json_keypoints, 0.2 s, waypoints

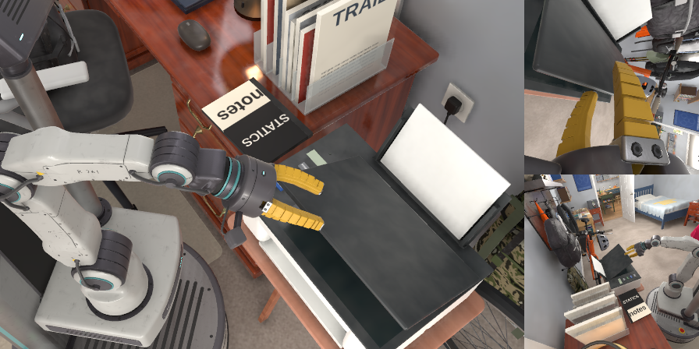R 463 41 202, 85 9 -52, 52 6 85, 51. Camera 451 -405 998, -8 53 -84, 99 16 0
{"arm": {"points": [361.1, 30.3, 265.2, 444.3, 38.6, 172.1, 481.2, 43.0, 232.4]}}

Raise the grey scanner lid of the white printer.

{"arm": {"points": [382.0, 45.7, 302.5, 465.3, 57.9, 210.2, 501.1, 62.9, 269.0]}}
